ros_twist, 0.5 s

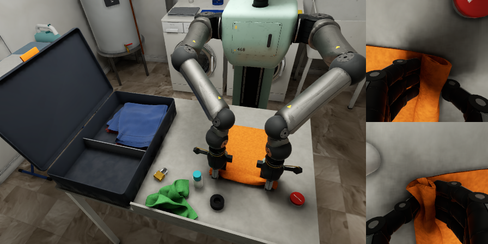R 615 -57 22, -8 -1 -100, -100 -1 8, 19, tips 0 -19 145, 23 17 146, 0 18 147, -23 17 146. L 612 143 24, -8 0 -100, 100 0 -8, 20, tips 0 20 145, 23 -17 147, 0 -18 147, -23 -18 147. Base. Camera 1142 62 853, -65 -30 -70, -32 94 -10

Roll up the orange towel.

right_twist: {linear: {x: -0.005, y: 0.000, z: 0.001}, angular: {x: 0.00, y: 0.00, z: 0.00}}
right_gripper: {position: 0.052}
right_thumb: {thumb_x: 0.000, thumb_y: -0.020, thumb_z: 0.000}
right_index: {index_x: 0.000, index_y: 0.021, index_z: -0.001}
right_middle: {middle_x: 0.000, middle_y: 0.021, middle_z: 0.000}
right_ring: {ring_x: 0.000, ring_y: 0.021, ring_z: 0.000}
left_twist: {linear: {x: -0.006, y: 0.000, z: 0.000}, angular: {x: 0.00, y: 0.00, z: 0.00}}
left_gripper: {position: 0.052}
left_thumb: {thumb_x: 0.000, thumb_y: 0.020, thumb_z: -0.001}
left_index: {index_x: 0.000, index_y: -0.021, index_z: 0.000}
left_middle: {middle_x: 0.000, middle_y: -0.019, middle_z: 0.000}
left_ring: {ring_x: 0.000, ring_y: -0.019, ring_z: 0.000}
cmd_vel: {linear: {x: 0.000, y: 0.000}, angular: {z: 0.000}}
